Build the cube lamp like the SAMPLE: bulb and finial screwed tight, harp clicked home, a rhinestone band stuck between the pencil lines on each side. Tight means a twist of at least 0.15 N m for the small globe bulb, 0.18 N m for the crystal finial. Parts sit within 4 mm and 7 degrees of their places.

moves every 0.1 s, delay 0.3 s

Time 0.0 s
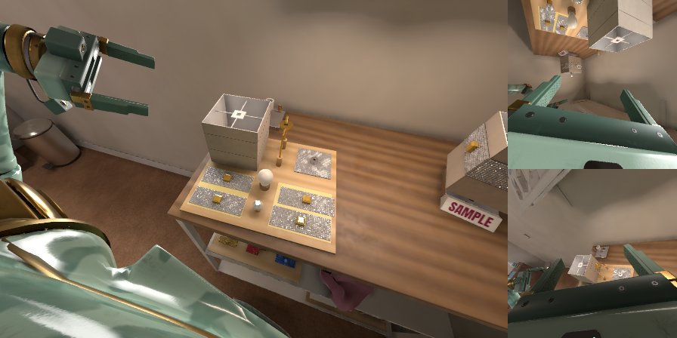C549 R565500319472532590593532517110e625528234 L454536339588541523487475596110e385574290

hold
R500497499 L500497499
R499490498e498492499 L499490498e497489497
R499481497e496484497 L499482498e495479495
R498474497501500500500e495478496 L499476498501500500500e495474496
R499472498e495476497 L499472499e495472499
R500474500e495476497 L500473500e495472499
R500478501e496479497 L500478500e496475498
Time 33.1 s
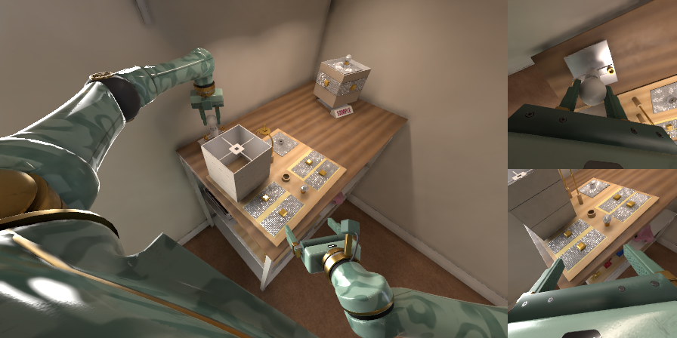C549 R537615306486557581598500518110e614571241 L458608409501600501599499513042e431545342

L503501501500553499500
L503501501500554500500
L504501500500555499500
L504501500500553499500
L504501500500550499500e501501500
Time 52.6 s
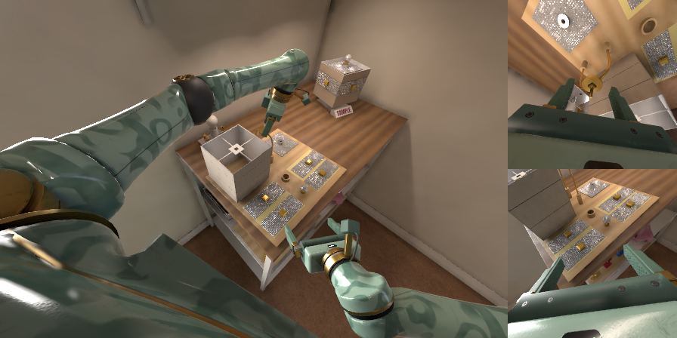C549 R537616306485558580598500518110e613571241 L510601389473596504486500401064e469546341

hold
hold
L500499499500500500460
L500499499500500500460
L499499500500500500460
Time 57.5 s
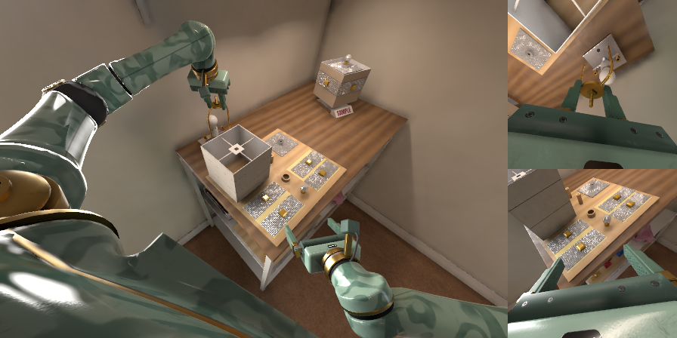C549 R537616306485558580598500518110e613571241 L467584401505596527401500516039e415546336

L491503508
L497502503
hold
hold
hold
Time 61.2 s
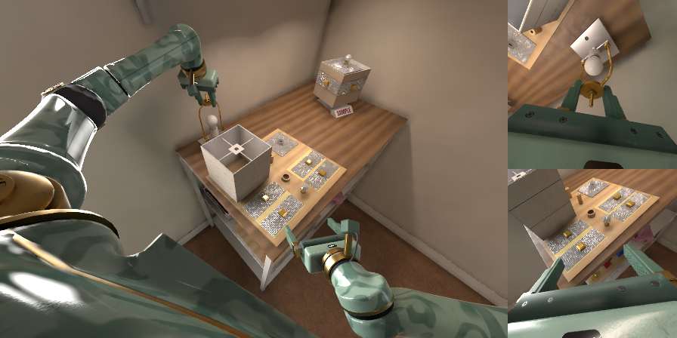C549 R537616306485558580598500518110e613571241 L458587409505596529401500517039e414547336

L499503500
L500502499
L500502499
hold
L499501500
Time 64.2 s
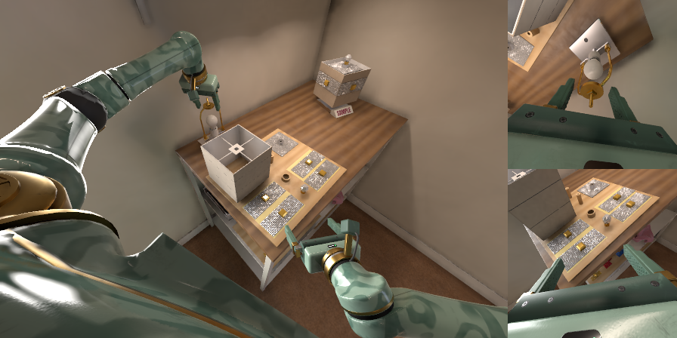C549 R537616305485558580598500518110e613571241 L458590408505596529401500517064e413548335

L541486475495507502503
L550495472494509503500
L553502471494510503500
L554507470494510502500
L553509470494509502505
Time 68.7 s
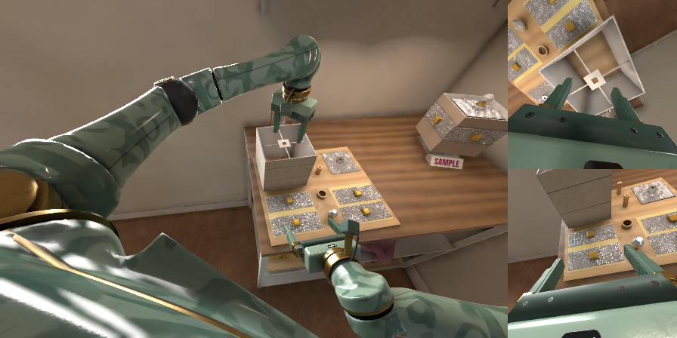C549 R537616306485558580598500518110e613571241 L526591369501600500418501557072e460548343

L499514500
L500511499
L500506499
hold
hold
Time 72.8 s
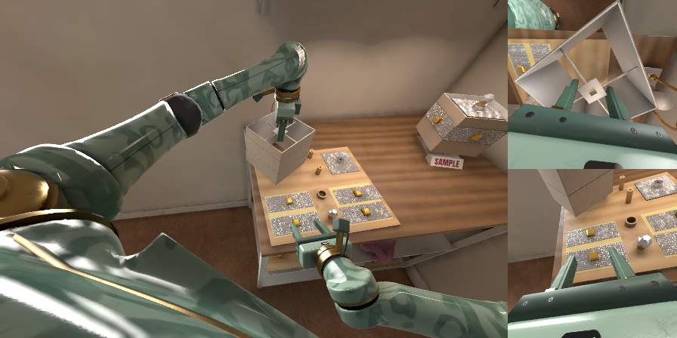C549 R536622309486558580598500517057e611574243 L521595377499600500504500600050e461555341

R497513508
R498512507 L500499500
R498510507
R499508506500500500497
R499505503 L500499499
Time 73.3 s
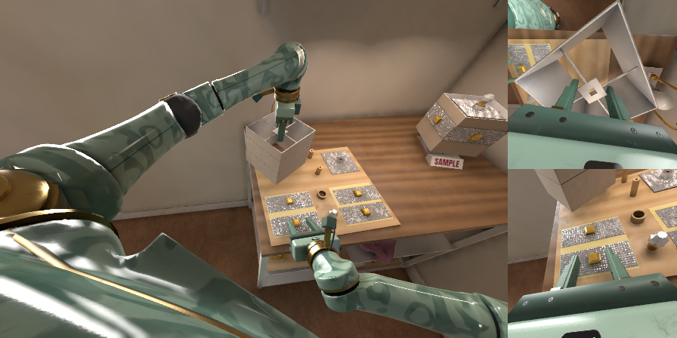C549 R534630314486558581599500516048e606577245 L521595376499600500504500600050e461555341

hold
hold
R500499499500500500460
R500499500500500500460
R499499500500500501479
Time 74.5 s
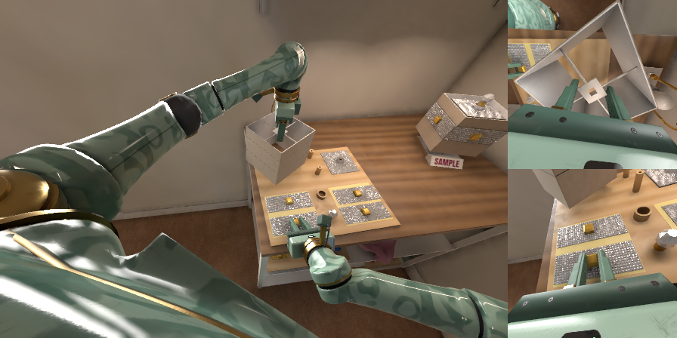C549 R534634317486558581599500516021e604579246 L521595377499600500504500600050e461555341

R504486511493516515500
R504489512492518517500e495502505
R504491512491519518500e493502506
R504490512491520518500
R504490511491520519500
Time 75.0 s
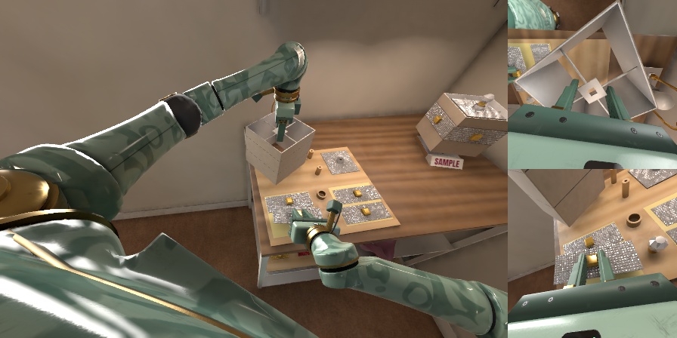C549 R535624320490562578598517499021e605577247 L521595377499600500504500600050e461555341

R504490510491520519500
R504491509491520518500
R503490508491520518500
R503490508492519518500
R503489508492519518500
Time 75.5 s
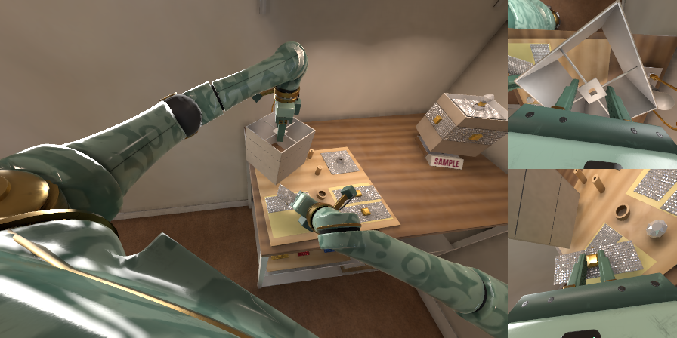C549 R537619327493572569580545460021e601579250 L521595377499600500504500600050e461555341

R503490508491519518500
R503490509491520519500
R503490509491520519500
R502489508491519518500
R502489509491519518500
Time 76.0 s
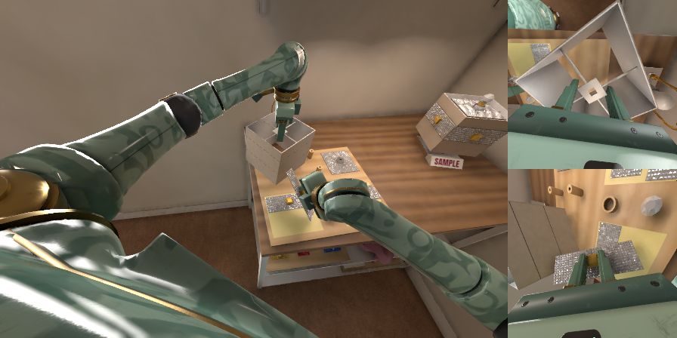C549 R539614331491580559541557429021e598579253 L521595377499600500504500600050e461555341

R502489510491520518500
R502489512491520519500
R502489514492519518500
R501488516492519518500
R500488518491520519500
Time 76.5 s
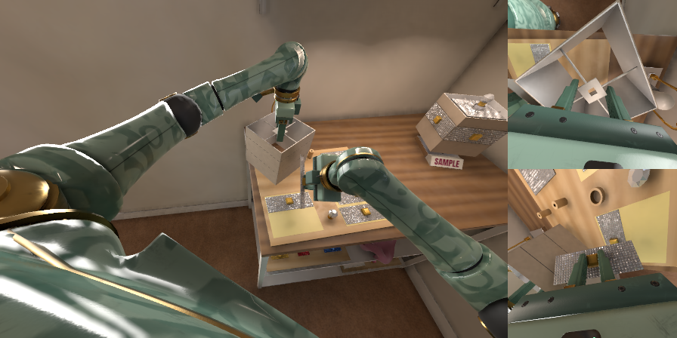C549 R540608337482585549492548413021e595578256 L521595377499600500504500600050e461555341

R501489520491519518500
R500488522492519517500
R500489520493517516500
R500491517494514513500
R500493513496510509500
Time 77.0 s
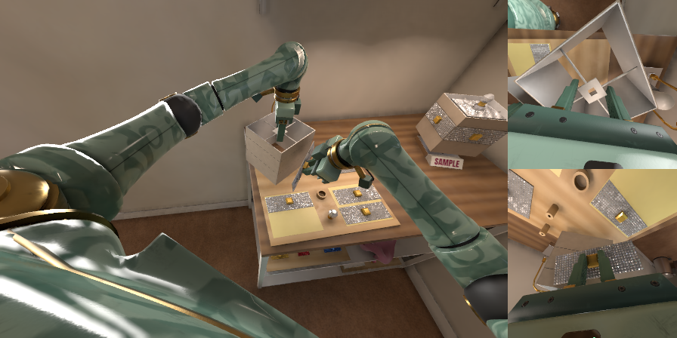C549 R541603346469585543448522418021e592575261 L521595377499600500504500600050e461555341

R500496508498506506500
R500498504499503503500
hold
hold
hold
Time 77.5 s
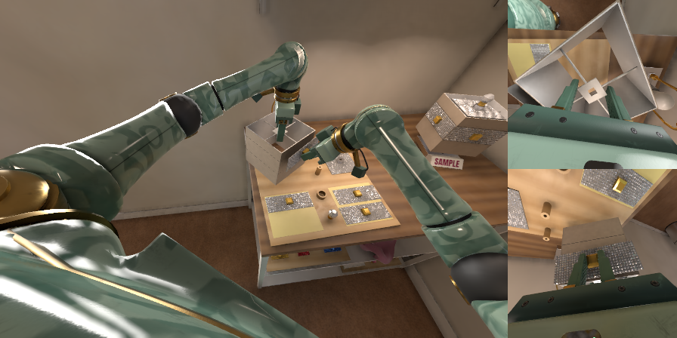C549 R541599355460582542428501431021e588572266 L521595377499600500504500600050e461555341

hold
R498506500
R497514500500501500500
R496517500
R496516501
R495514502500501501500
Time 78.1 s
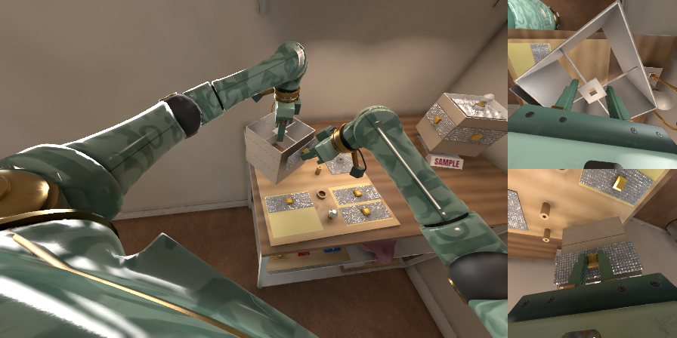C549 R540601355460582542427500432021e587572266 L521595377499600500504500600050e461555341

R495510502
R495505503
R495502504
R495500504
R496499504
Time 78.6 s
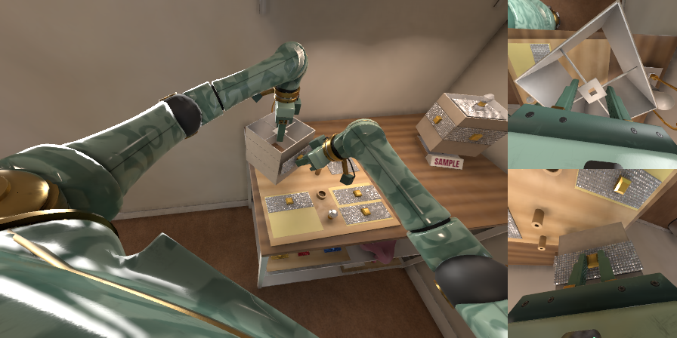C549 R538608356460581543426499433021e584576266 L521595377499600500504500600050e461555341

hold
hold
hold
R499499500500500500525
hold
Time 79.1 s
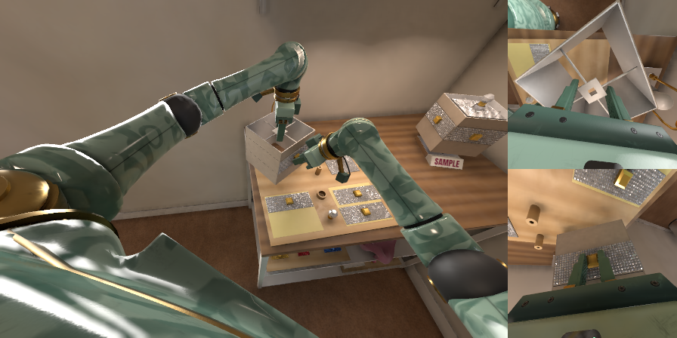C549 R536608358460581543426499433021e581575267 L521595377499600500504500600050e461555341

hold
R500500499
hold
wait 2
R499499500500500500460
R500499500500500500460
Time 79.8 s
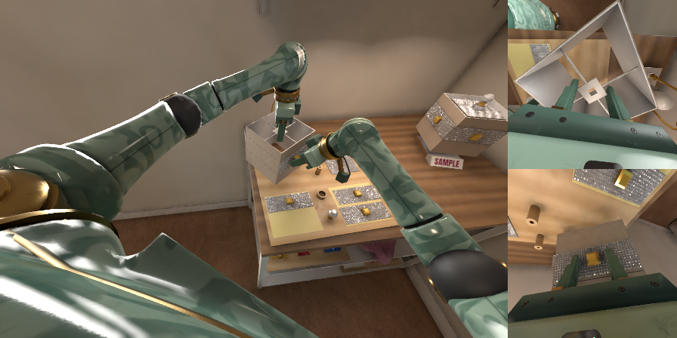C549 R536608358460581543426499433046e581575267 L521595377499600500504500600050e461555341

R500499500500500500460
R500500500500500500479
hold
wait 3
R499499499
R499498499
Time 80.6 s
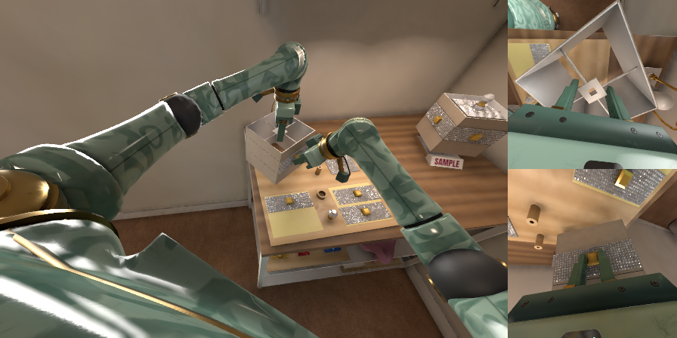C549 R536608358460581543426499433021e581575267 L521595377499600500504500600050e461555341

R499497500
R499497500
R499497500
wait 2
R499498500
hold
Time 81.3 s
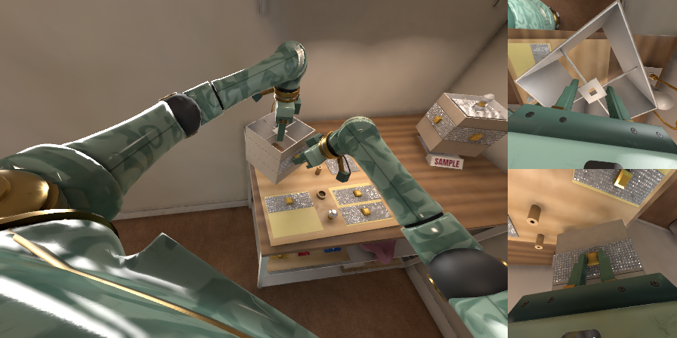C549 R537608358461582542426499433021e581575268 L521595377500600500504500600050e461555341

hold
R500499499
R501501498
R501501497
R502501497
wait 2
R500500500
hold
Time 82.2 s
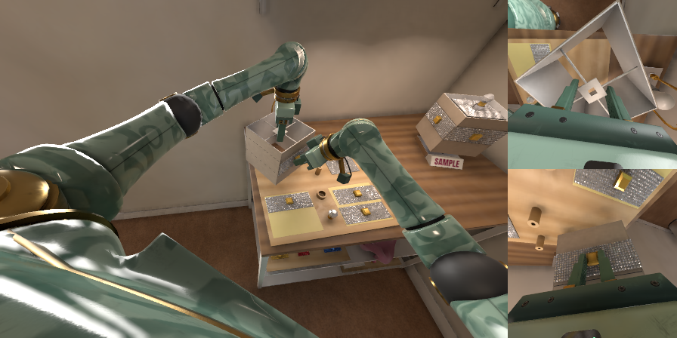C549 R537609357460581543426499433021e582575267 L521595376499600500504500600050e461555341

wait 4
R499498499
hold
R500499499
hold
hold
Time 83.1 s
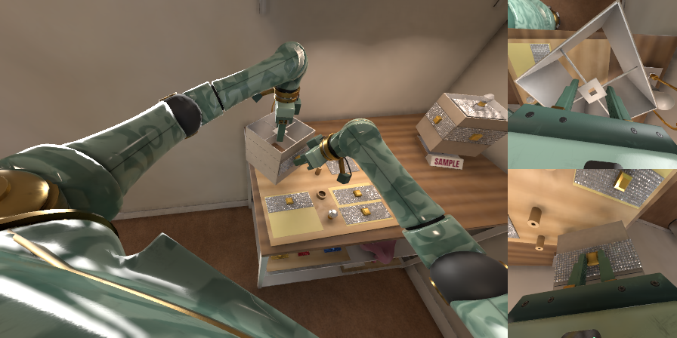C549 R537608357460581543426499433021e582575267 L521595377499600500504500600050e461555341

R502498497
R504497495
R505497495
R503498496
R500499499
R497499502
R496499504
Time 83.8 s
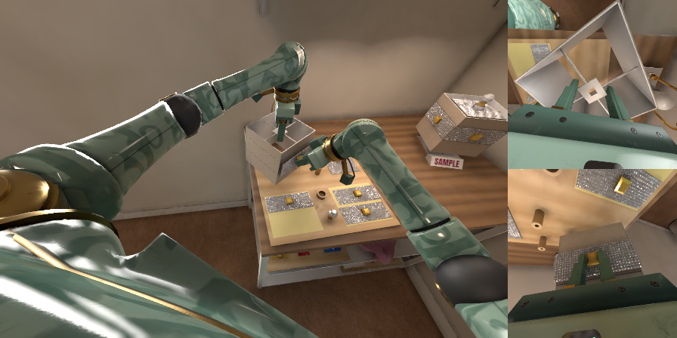C549 R539608356460581543426499433021e584576266 L521595377499600500504500600050e461555341

R495499504
R495499504
R496499503
R498499502
R498499502
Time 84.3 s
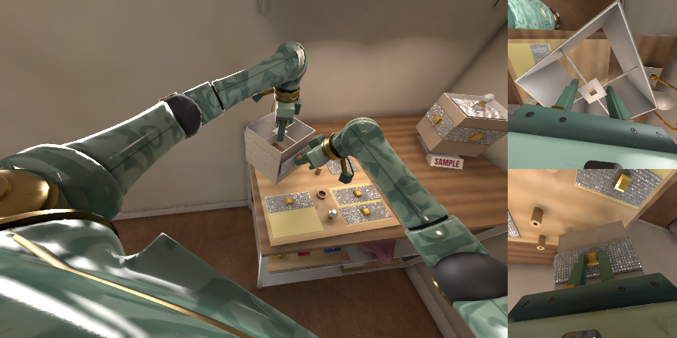C549 R537608357460581542426499433021e583575267 L521595377499600500504500600050e461555341

hold
hold
hold
R500499498
R501499497
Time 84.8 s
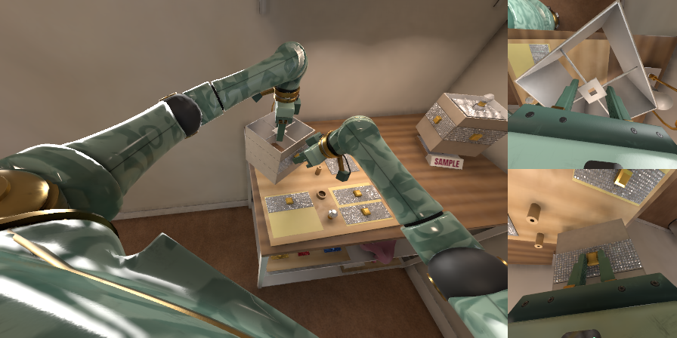C549 R536608359460582542426499433021e581574268 L521595377499600500504500600050e461555341

R501499497
R501498498
hold
R500499500
hold
hold
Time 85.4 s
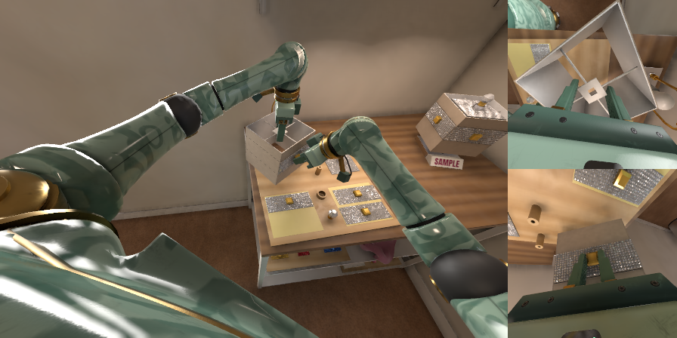C549 R537607358460581543426499433021e582575267 L521595377499600500504500600050e461555341

hold
R503500495
R507500492
R509500490
R509499490
R507500492
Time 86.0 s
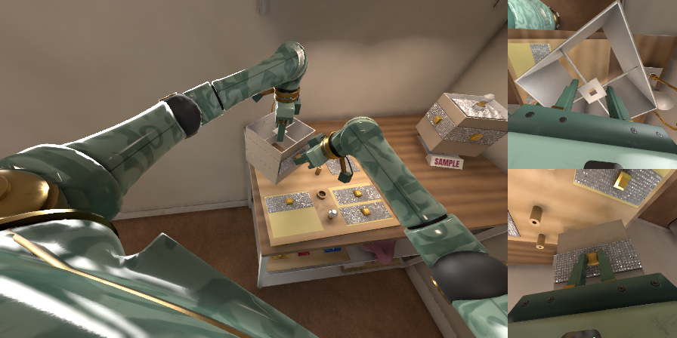C549 R538607357461581543426499433021e583575267 L521595377499600500504500600050e461555341

hold
R498499501
R494499505
R492499507
R492499508
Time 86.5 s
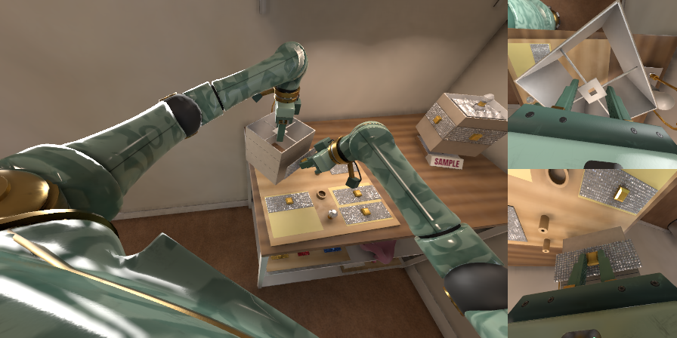C549 R541608354460581542426499433021e587577263 L521595377499600500504500600050e461555341

R493499507
R495499505
R496499503
R497499503
R498499502
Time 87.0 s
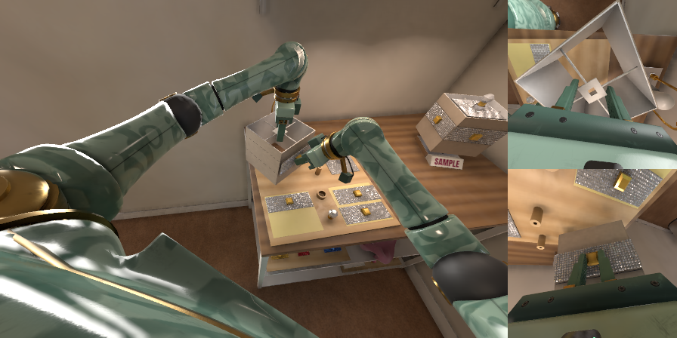C549 R537607357460581542426499433021e583575267 L521595377499600500504500600050e461555341

R498499502
hold
hold
hold
hold
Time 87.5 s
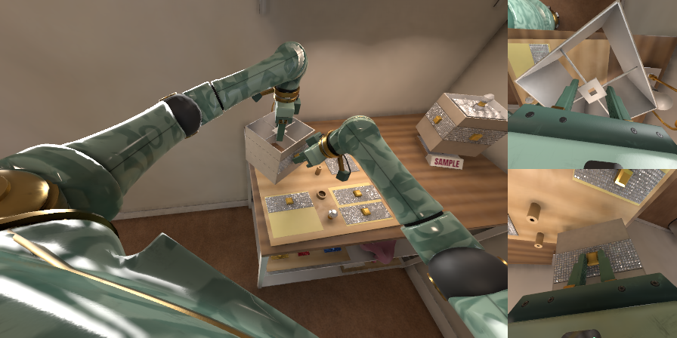C549 R536607359460581542426499433021e581574268 L521595377499600500504500600050e461555341

hold
R499499499
R500499499
R500499499
R501499499
R500499499
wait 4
R500499499
hold
R501499499
hold
hold
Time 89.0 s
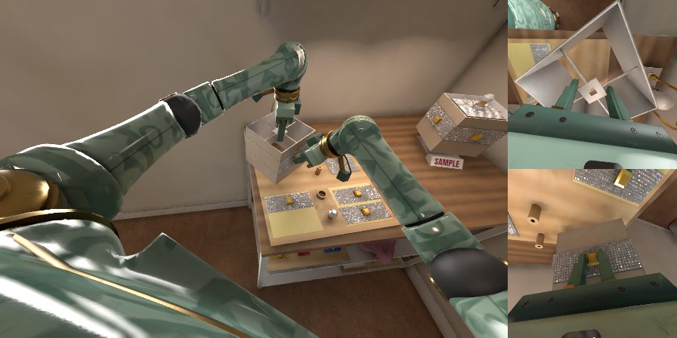C549 R537607358461582542426499433021e582574268 L521595377499600500504500600050e461555341

R500500499
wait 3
R499499500
hold
R499499500
R499500500
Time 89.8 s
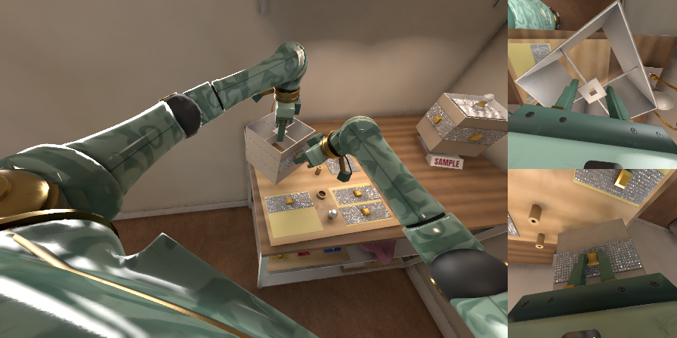C549 R537607358460581542426499433021e582575267 L521595377499600500504500600050e461555341

hold
R499499500500500500513
R499499500 L500499499
hold
hold
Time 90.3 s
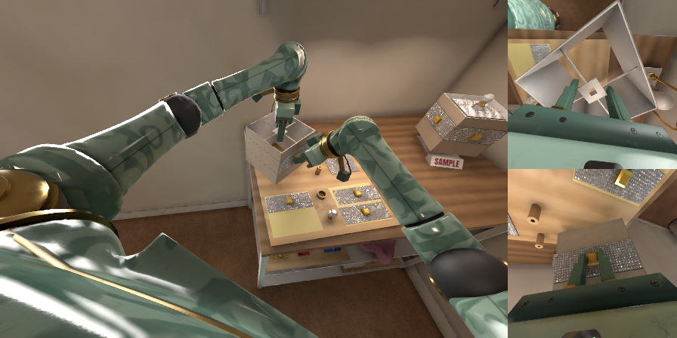C549 R537607358460581542426499433021e582575268 L521595377499600500504500600050e461555341

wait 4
R499499499500500500466
hold
R500500500
hold
hold
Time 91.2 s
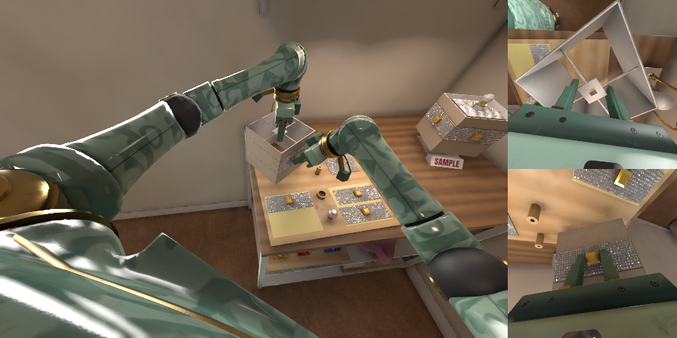C549 R537607358461582542426499433021e581574268 L521595377499600500505500600050e461555341

hold
hold
R500499499
hold
R500499499
R500499499
hold
R500499499
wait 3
R500499499501500500525
hold
hold
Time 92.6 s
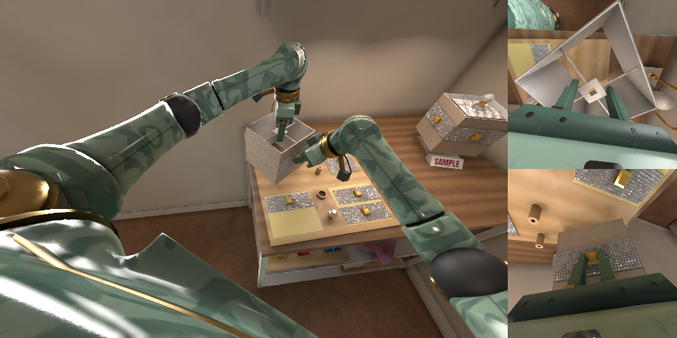C549 R537607358461582542426499433021e582574268 L521595376499600500505500600050e461555341

hold
hold
hold
hold
hold
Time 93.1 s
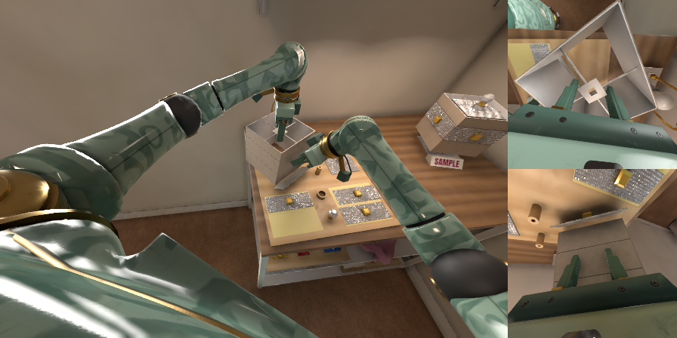C549 R537607358461581543426499433046e582575267 L521595377499600500504500600050e461555341

hold
hold
hold
hold
hold
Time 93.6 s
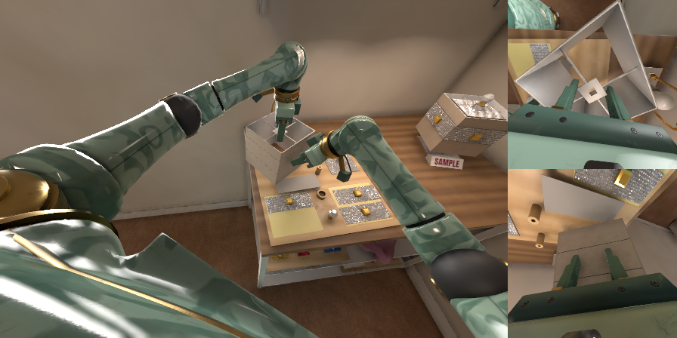C549 R537607358461581543426499433046e582575267 L521595377499600500504500600050e461555341

hold
hold
hold
hold
hold
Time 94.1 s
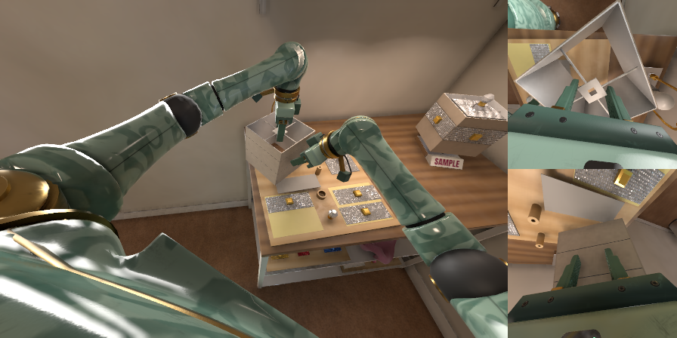C549 R537607358461581543426499433046e582575267 L521595377499600500504500600050e461555341

hold
hold
hold
hold
hold
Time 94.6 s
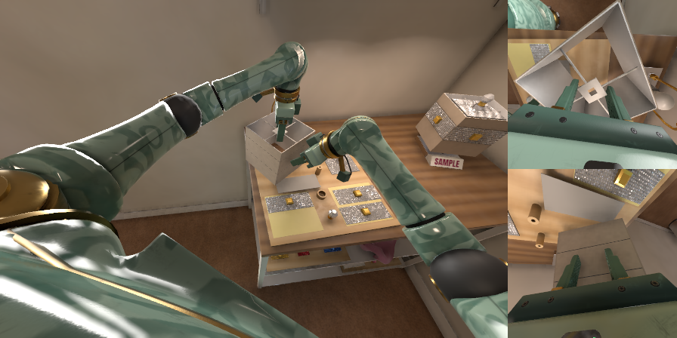C549 R537607358461581543426499433046e582575267 L521595377499600500504500600050e461555341

R501498499 L500498499
R505489494500499500500 L499492500
R509482489501498498496 L498485500
R510487485505495493500 L496481501
R509498484508490488495 L493481502
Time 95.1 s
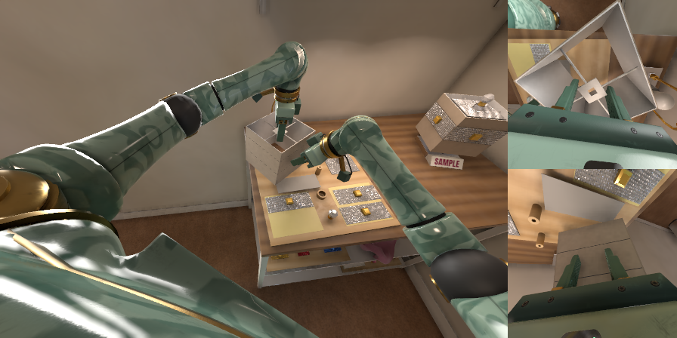C549 R537607358461581543426499433046e582575267 L521595376499600500504500600050e461555341

R506510485511487484500 L489482504
R503517487513485482496 L487483506
R502519488514484481500 L488487505
R502520488514484481495 L492491503
R502520488514485481500 L496495501
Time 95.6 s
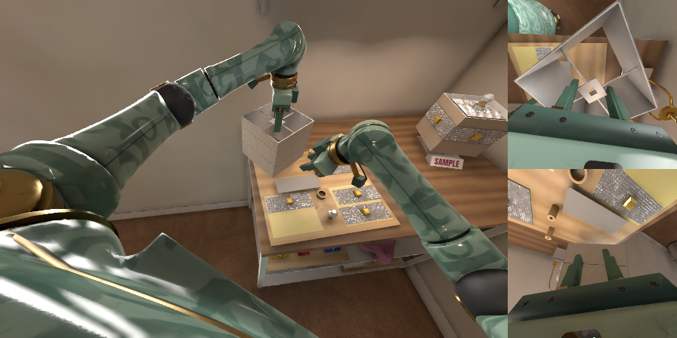C549 R542605350469582549439523424033e590576262 L518586378499600500504500600050e458550343

R502520488514484480495
R502519488514484480500
R501518488513485481497
R501516489511487484500
R501513491510489487500
